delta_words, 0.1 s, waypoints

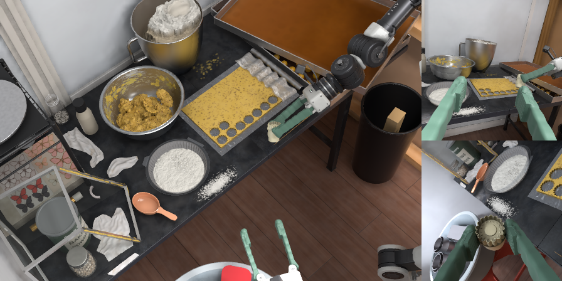R 84 1293 854, -80 46 -39, -9 55 83, 36. L 24 1207 501, -25 0 97, 97 0 25, 70. Camera 2186, -7 84 53, 100 8 0

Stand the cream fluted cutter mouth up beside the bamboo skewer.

R right 11 down 11 away 28 tipaway 8 cw 1 close 7 L right 0 tipaway 0
